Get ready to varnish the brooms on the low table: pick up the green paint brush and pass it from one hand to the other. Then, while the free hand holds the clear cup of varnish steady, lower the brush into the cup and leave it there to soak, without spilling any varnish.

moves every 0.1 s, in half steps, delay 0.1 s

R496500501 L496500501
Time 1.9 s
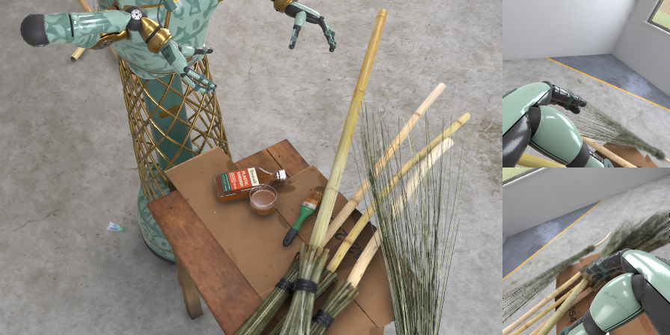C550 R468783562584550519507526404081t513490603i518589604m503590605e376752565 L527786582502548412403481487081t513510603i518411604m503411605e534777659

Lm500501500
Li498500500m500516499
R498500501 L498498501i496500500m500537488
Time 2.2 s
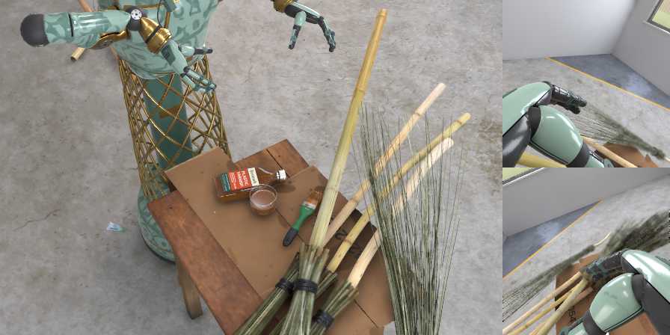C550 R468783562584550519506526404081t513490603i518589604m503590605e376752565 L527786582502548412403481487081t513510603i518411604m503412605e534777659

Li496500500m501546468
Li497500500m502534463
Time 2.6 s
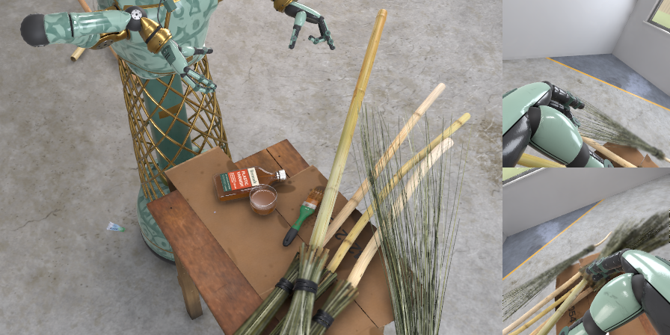C550 R468783562584550519506526404081t513490603i518589604m503590605e376752565 L527786582502548412403481487062t513510603i513411604m505461572e534777659

Lm500501494
hold
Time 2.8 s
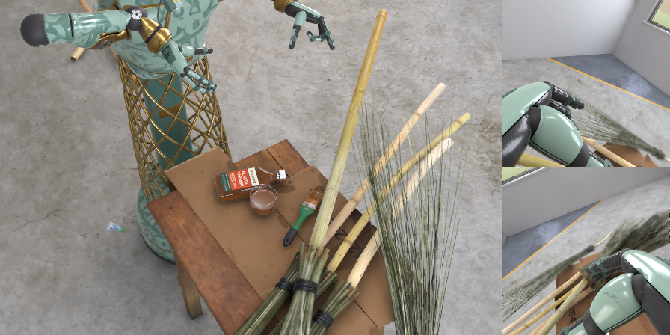C550 R468783562584550519506526404081t513490603i518589604m503590605e376752565 L527786582502548412403481487061t513511603i513411604m505463565e534777659

R497504499502502499500 L499508496501502497500
R498512494507504502500 L498522488501504497500m500500499
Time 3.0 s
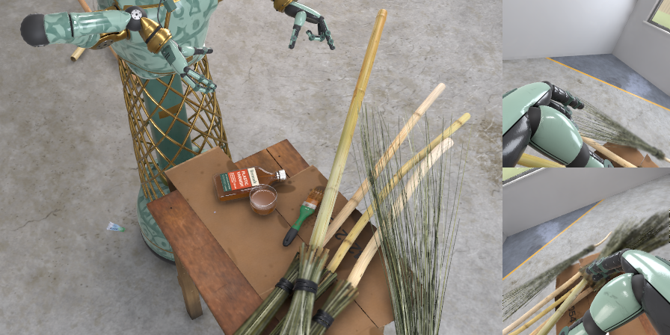C550 R468783562585550519506526404081t513490603i518589604m503590605e376752565 L527786582502548412403481488061t513511603i513411604m505463563e534777659

R499524490514508504500 L500542475503508495500
R499536484520514504500 L502564461506514492500
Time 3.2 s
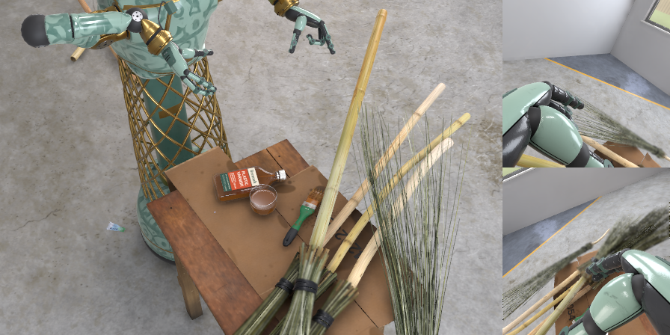C550 R468785561584550519504530405081t513490603i518589604m503590605e376752565 L527789580501548412402482489061t513511603i513411604m505463563e534778659

R499544479527516506500 L504580456507516489500
R499548477530518507500 L504588454506518487500t500499500
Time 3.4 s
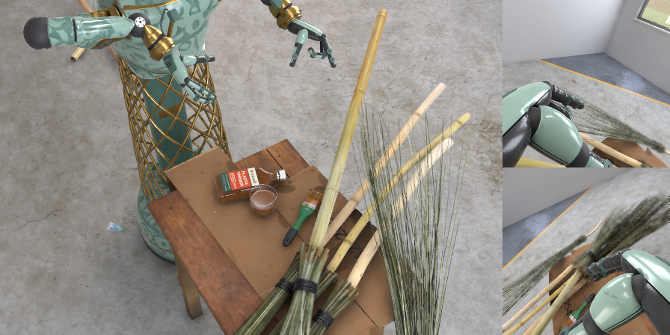C550 R468789559585550519498538408081t513490603i518589604m503590605e378753563 L528797575497551414401486495061t513511603i513411604m505463563e534780657

R499550477530518507500 L499590458508520487500t500491501i500508501
R501550478527518506500 L496594463510520486500t500487501i500511501
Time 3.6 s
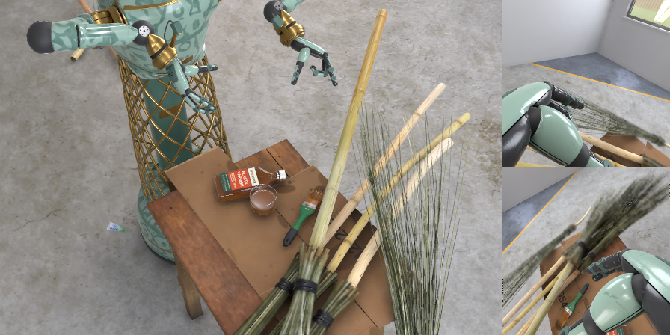C550 R469796556585550519489551415081t513490603i518589604m503590605e380755561 L528810569493554416400492503057t513508604i513414605m505463563e535785654

R501550478527518506500 L495596466509522484500t500487501i500513501
R501550478530518507500 L492596471511522484500t500495501i500505501m500500499e496542470
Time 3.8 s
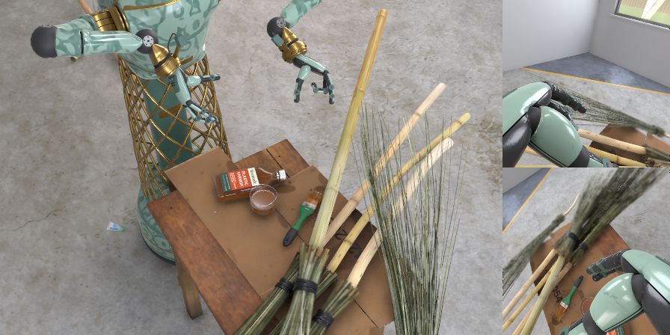C550 R469800554585550519484557419081t513490603i518589604m503590605e381756560 L528818566491557418400496509046t513500604i513421605m505463563e535786652

R501552478530518507500 L488598477513524483500t500497500i500504500m500500499e494542468
R503552478528518507500 L483600480514526485500t500497500i500503500
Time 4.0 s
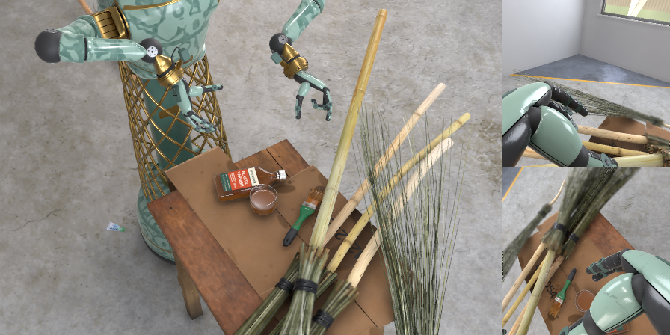C550 R470806551585550519478566428081t513490603i518589604m503590605e383757558 L527828563488561422401502517041t513497605i513424606m505463562e535791649

R502552476528518507500 L480598484512526485500t500492500i500508500m500500498
R505552477529518505500 L477598489512526485500t500501500i500501500m500500501
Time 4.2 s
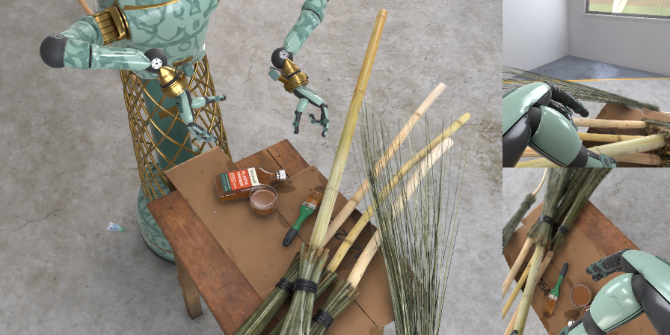C550 R470813548585550518469574440081t513490603i518589604m503590605e387761555 L525842560483567427405507529035t513494605i513428606m505463561e534796645

R506552479529520505500 L477598489514526487500t500496500i500504500m501500500
R506552479528518507500 L482598485513524487500t500502500i500496500m500500501
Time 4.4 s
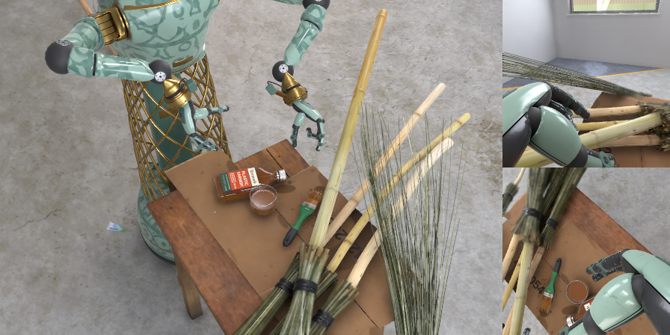C550 R471817546585550518465578448081t513490603i518589604m503590605e388762555 L523851559480570431408510537034t513493605i513429606m505463562e533798643

R506548481525516506500 L489592480509518490500
R506540485521514506500 L495580474506512494500e472546461
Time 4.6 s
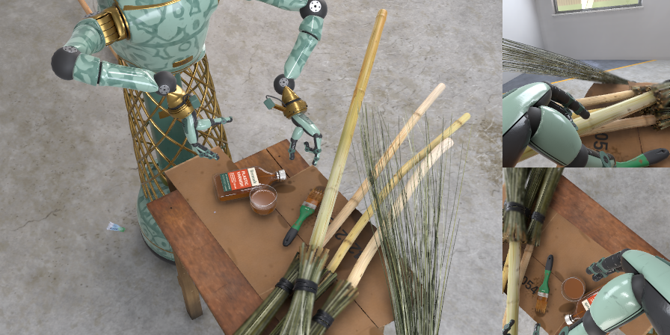C550 R472823543585550518460582459081t513490603i518589604m503590605e391765553 L521862557478574436412512545034t513493605i513428606m505463562e531803639

R503530491516510503500 L500562475503506497500
R502522493511508502500 L504542480502502499500
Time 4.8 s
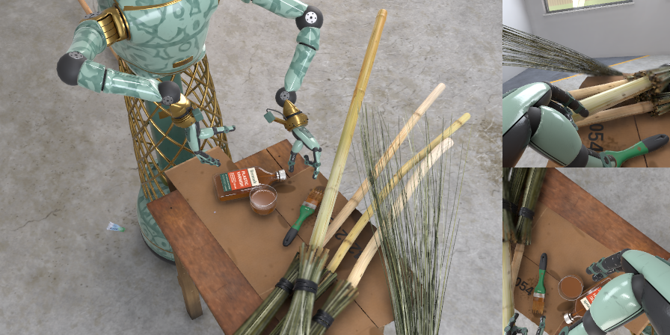C550 R473828541585550518456584469081t513490603i518589604m503590605e394769551 L521872554476576439414513549037t513494605i513426606m505463562e527810633

R501512497 L502520489
R498504501502502499500 L499506498
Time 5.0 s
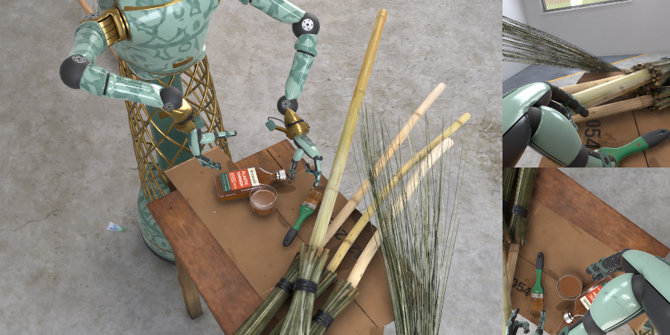C550 R473829541585550517455585472081t513490603i518589604m503590605e395770551 L522874552476576439414513549037t513494605i513426606m505463562e526811632

hold
R499500503500500500500
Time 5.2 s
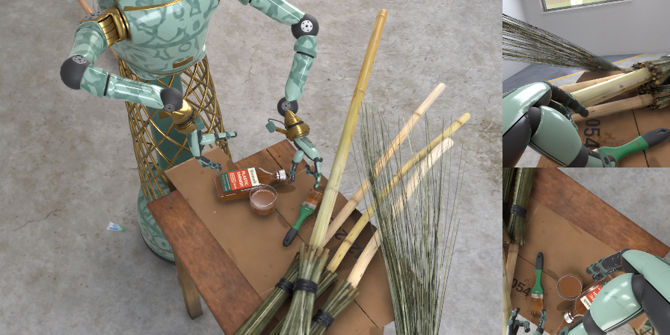C550 R473830541585550517455585473081t513490603i518589604m503590605e395770551 L522875552476576439414513549037t513494605i513426606m505463562e525811632

hold
hold
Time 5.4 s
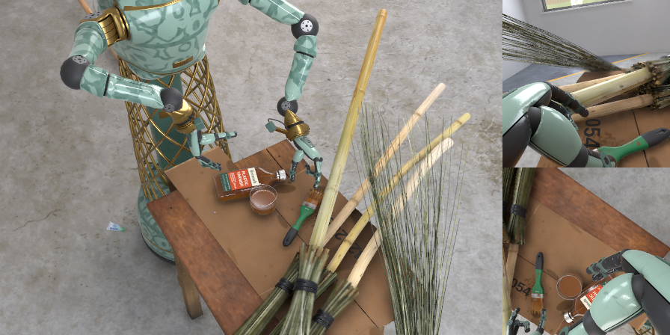C550 R473830541585550517455585473081t513490603i518589604m503590605e395770551 L521875552476576439414513549037t513494605i513426606m505463562e525811632

R499506503 L500506500
R497518503e503526497 L498520501e497522497
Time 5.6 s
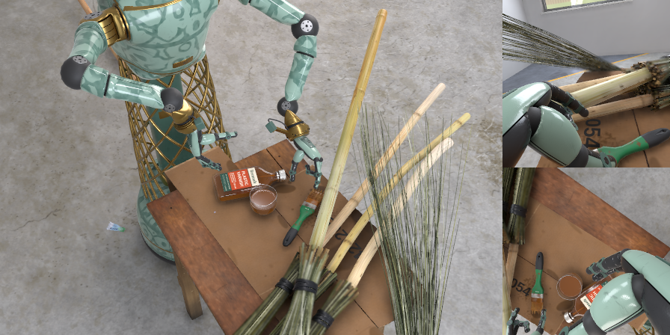C550 R473830541585550517455585473081t513490603i518589604m503590605e395771551 L522875552476576439414513549037t513494605i513426606m505463562e525811632

R496534501e502542499 L499534503e497538499
R498542501e504548499 L499540503e499544498
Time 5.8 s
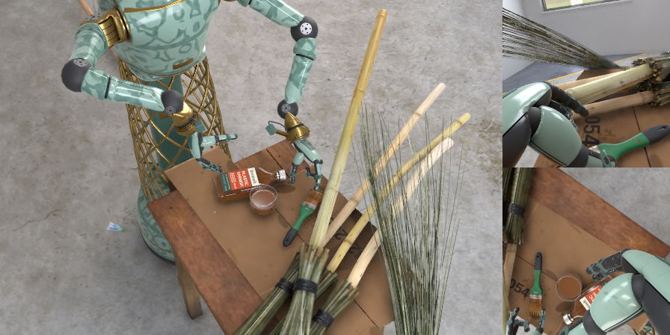C550 R473833541585550517455585473081t513490603i518589604m503590605e395772551 L522878552476576439414513549037t513494605i513426606m505463562e525813631

R499540503e504546499 L498538501e499542496
R499530503e504536499 L498530501e499534496
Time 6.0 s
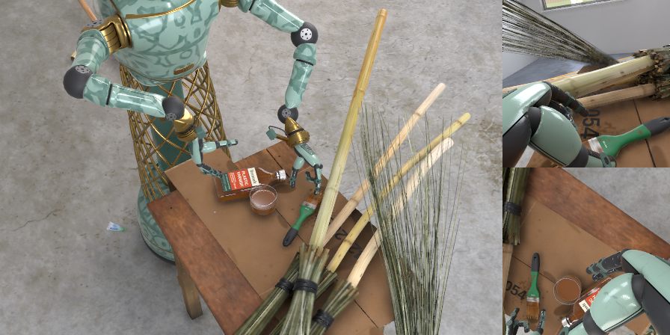C550 R473838541585550518455585473081t513490603i518589604m503590605e395777551 L522883552476576439414512549037t513494605i513426606m505463562e525818632

hold
hold
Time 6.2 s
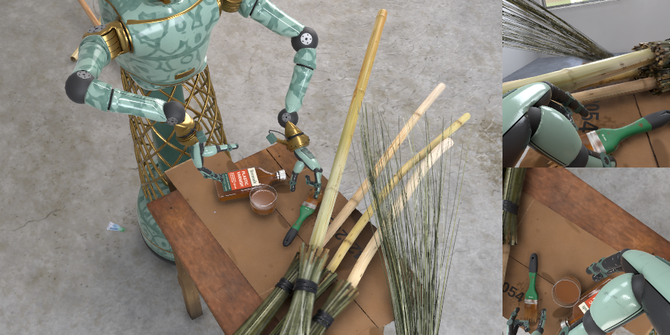C550 R473840541585550517455585473081t513490603i518589604m503590605e395781551 L522886552476576439414512549037t513494605i513426606m505463562e525822632

R497500503
hold
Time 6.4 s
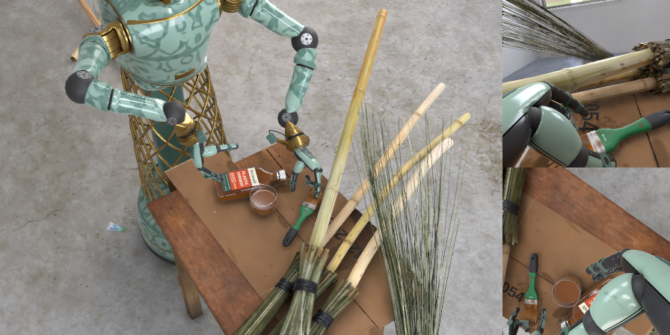C550 R473840541585550517455585472081t513490603i518589604m503590605e395781551 L522885552476576439414513549037t513494605i513426606m505463562e525822632

hold
L499506498498500494500
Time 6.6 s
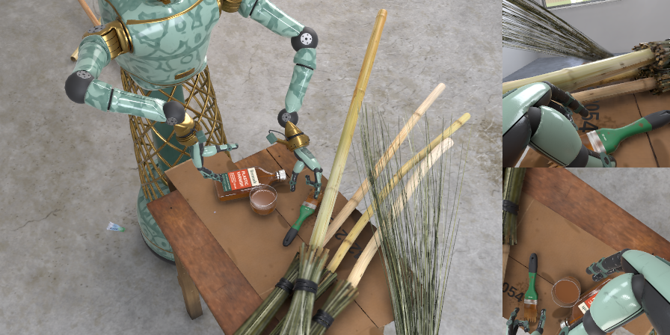C550 R473840541585550517455585473081t513490603i518589604m503590605e395781551 L522885552476576439414513549037t513494605i513426606m505463562e525822632

L502514493495502491500
L506526485500502500500
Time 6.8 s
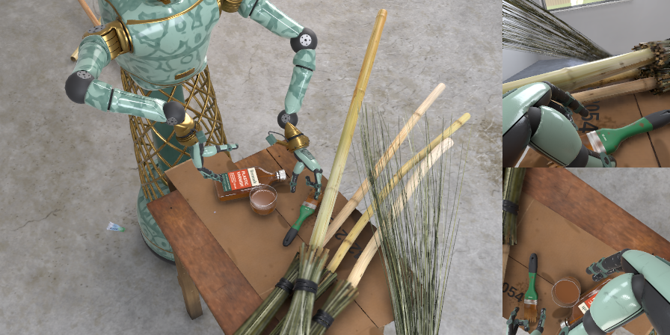C550 R473840541585550517455585473081t513490603i518589604m503590605e395781551 L522887551479576438415516549037t513494605i513426606m505463562e524824631

L510534480505500509500
L508532480508500512500
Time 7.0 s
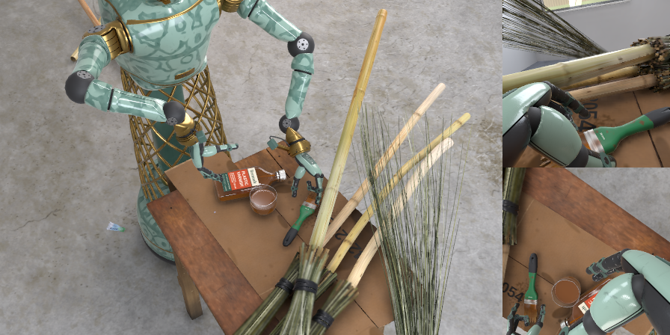C550 R473840541585550517455585473081t513490603i518589604m503590605e395781551 L523891549476576440414513550037t513494605i513426606m505463562e521826628

L504524486508500512500t500498500i500502500
L501516491506500511500t500497500i500503500
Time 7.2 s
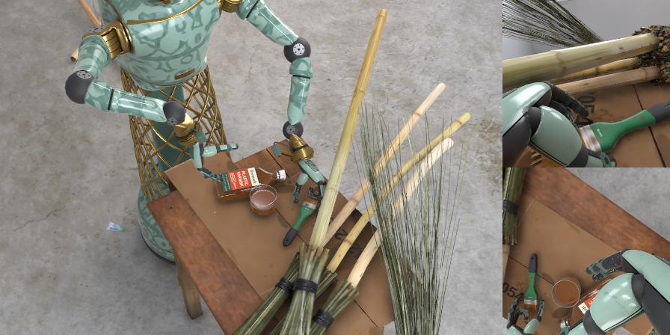C550 R473840541585550517455585473081t513490603i518589604m503590605e395781551 L524893547473577442414508551037t513494605i513426606m505463562e520826627

L500512494504500507500i500503500
Li500503500
